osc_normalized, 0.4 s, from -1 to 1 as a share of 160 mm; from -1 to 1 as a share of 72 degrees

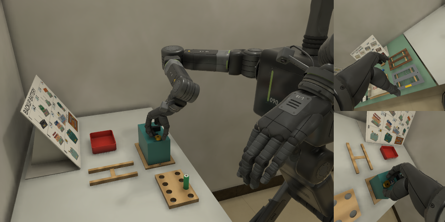R 415 -241 125, 0 0 -100, 53 -85 0, 36, tips 15 21 124, 24 72 125, 6 72 125, -10 41 66, -21 39 60. L 418 282 339, 0 0 -100, -100 0 0, 96, tips 15 12 123, 21 -106 124, 4 -106 125, -13 -107 122, -28 -104 102. Base. Camera 751 561 627, -38 -82 -42, -91 42 0

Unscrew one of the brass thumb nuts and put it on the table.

[-0.003, 0.001, -0.052, 0.000, 0.000, 0.000, 0.26, 0.000, 0.000, 0.000, 0.000, 0.000, 0.000, 0.000, 0.000, 0.000, 0.000, 0.000, 0.000, 0.000, 0.000, 0.000, 0.000, 0.000, 0.000, 0.000, 0.000, 0.000, -1.00, 0.000, 0.000, 0.000, 0.000, 0.000, 0.000, 0.000, 0.000, 0.000, 0.000, 0.000, 0.000, 0.000, 0.000, 0.000, 0.000, 0.000, 0.000]
